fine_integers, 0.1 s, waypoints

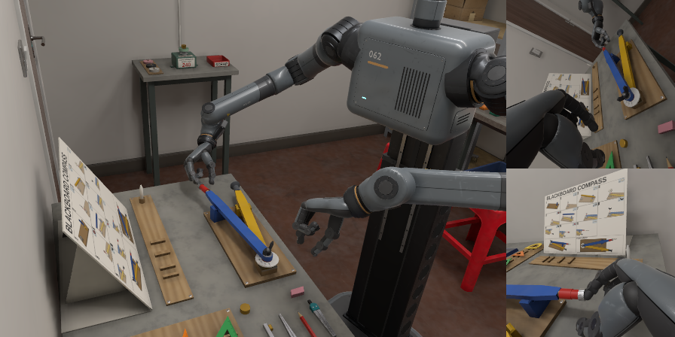R 368 -450 59, 14 74 -65, 98 -17 0, 14, tips 17 25 123, 25 68 125, 6 43 74, -13 40 67. L 464 69 199, 42 -4 -91, -11 99 -10, 14, tips 17 -25 124, 25 -68 125, 6 -43 74, -13 -40 66. Camera 1055 532 791, -59 -64 -49, -76 65 6
36765,-44997,5927,-18796,-15799,-8655,1426,1722,2490,12322,2541,6791,12489,560,4341,7435,-1311,4026,6658,46423,6865,19932,-1712,27027,-986,1414,1674,-2490,12366,2539,-6771,12506,560,-4338,7447,-1313,-4045,6645

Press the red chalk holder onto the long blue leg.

36981,-42335,5907,-18338,-15918,-8498,1690,1712,2501,12320,2635,7412,12669,560,4420,7289,-1320,4024,6605,46430,6816,19921,-1732,27035,-1087,1470,1795,-2455,12375,2542,-6829,12486,560,-4357,7376,-1335,-4052,6583
